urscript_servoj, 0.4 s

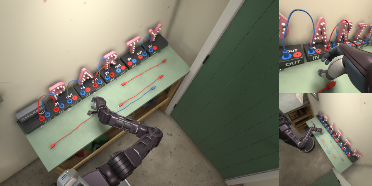R joints 2 54 -19 120 9 -64 98, 479 -286 938, 43 29 -85, 69 -72 10, 21, tips 13 22 104, 20 56 105, 5 56 105, -9 34 55, -18 32 50. Torso joints 744. Base. Camera -17 -51 2285, 26 -34 -90, -62 -78 11
servoj([0.0313, 0.9343, -0.3251, 2.1018, 0.1575, -1.1197, 1.7129])
rq_move(187)
set_thumb([0.013, 0.022, 0.104])
set_index([0.020, 0.056, 0.105])
set_middle([0.005, 0.056, 0.105])
set_ring([-0.009, 0.034, 0.055])
set_little([-0.018, 0.032, 0.050])
set_torso([0.744])
set_base([0.000, 0.000, 0.0000])

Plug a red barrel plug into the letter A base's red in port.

servoj([0.1576, 1.0541, -0.4582, 2.1233, 0.3315, -1.1888, 1.4669])
set_middle([0.005, 0.057, 0.105])
set_little([-0.017, 0.032, 0.049])
